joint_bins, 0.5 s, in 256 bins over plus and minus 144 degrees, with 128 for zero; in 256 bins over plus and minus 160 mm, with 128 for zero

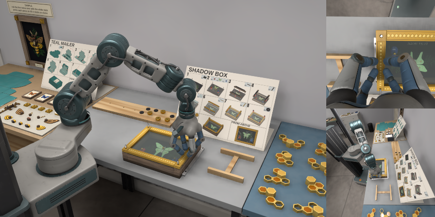R joints -31 83 35 94 0 51 -113, 465 -253 70, 1 0 -100, 49 87 0, 25, tips 0 -22 155, 23 0 155, 0 22 155, -22 0 155. Torso joints 575. Base. Camera -345 -940 846, 62 62 -48, 69 -72 -4

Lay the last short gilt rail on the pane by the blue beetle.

128 128 126 128 128 130 128 82 128 111 133 150 128 135 128 150 136 105 128 136 128 128 128 128
